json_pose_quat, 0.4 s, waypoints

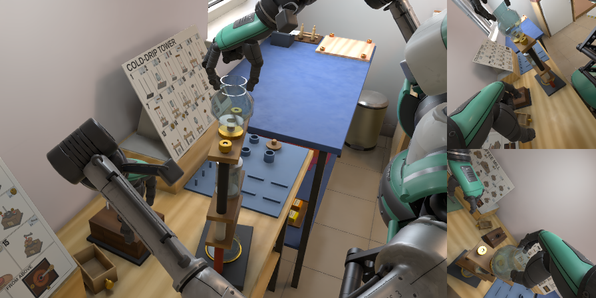R 435 48 1251, 3 -16 -99, 97 24 -1, 45, tips 16 17 124, 24 76 125, 6 76 125, -10 43 56, -22 42 50. L 490 297 1098, 0 0 -100, -21 98 0, 50, tips 15 -2 124, 15 -91 125, 6 -43 75, -10 -40 66, -22 -39 59. Base. Camera 186 704 1565, 31 -78 -55, -92 -40 4
{"right": {"position": [0.435, 0.048, 1.251], "rotation": [0.062, 0.616, 0.783, -0.054], "gripper": 0.045, "thumb": [0.016, 0.017, 0.124], "index": [0.024, 0.076, 0.125], "middle": [0.006, 0.076, 0.125], "ring": [-0.010, 0.043, 0.056], "little": [-0.022, 0.042, 0.050]}, "left": {"position": [0.490, 0.297, 1.098], "rotation": [0.001, 0.103, -0.995, -0.001], "gripper": 0.050, "thumb": [0.015, -0.002, 0.124], "index": [0.015, -0.091, 0.125], "middle": [0.006, -0.043, 0.075], "ring": [-0.010, -0.040, 0.066], "little": [-0.022, -0.039, 0.059]}, "base": [0.000, 0.000, 0.000]}

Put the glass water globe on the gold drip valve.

{"right": {"position": [0.434, 0.048, 1.249], "rotation": [0.061, 0.616, 0.784, -0.050], "gripper": 0.030, "thumb": [0.018, 0.048, 0.116], "index": [0.022, 0.060, 0.122], "middle": [0.006, 0.060, 0.121], "ring": [-0.010, 0.042, 0.056], "little": [-0.021, 0.042, 0.051]}, "left": {"position": [0.490, 0.297, 1.099], "gripper": 0.051, "index": [0.015, -0.092, 0.125], "middle": [0.006, -0.043, 0.074], "ring": [-0.010, -0.041, 0.065], "little": [-0.021, -0.039, 0.059]}}
